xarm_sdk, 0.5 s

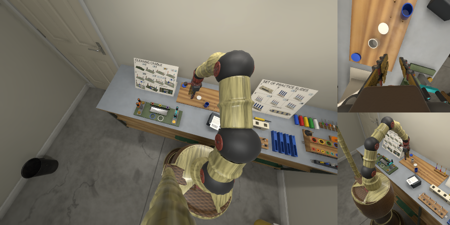R 607 181 147, -1 1 -100, -93 -38 0, 36. Base. Camera 35 213 1017, 37 12 -92, 31 -95 0
arm.set_servo_cartesian([607.2, 181.3, 146.8, 179.8, 0.8, -67.9])
arm.set_gripper_position(232)
base.move(0.0, 0.0, 0.0)

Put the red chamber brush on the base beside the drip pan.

arm.set_servo_cartesian([689.0, 52.2, 164.6, 180.1, 0.5, -59.0])
base.move(0.0, -0.1, 0.0)
